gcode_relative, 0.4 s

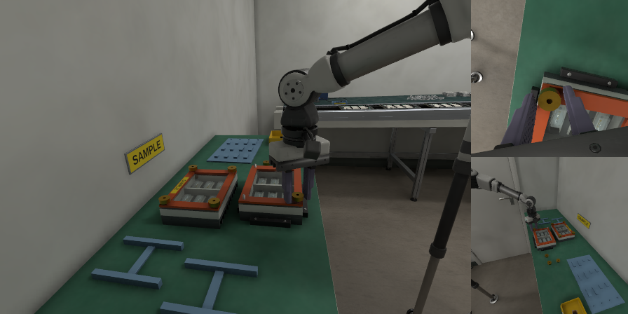R 741 109 69, 0 0 -100, 98 22 0, 34. Base. Camera 868 574 346, 0 -93 -36, -100 2 -6

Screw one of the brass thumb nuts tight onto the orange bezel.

G91 G1 X-3.9 Y20.4 Z1.0 A0.0 B0.0 C0.0 S39.1
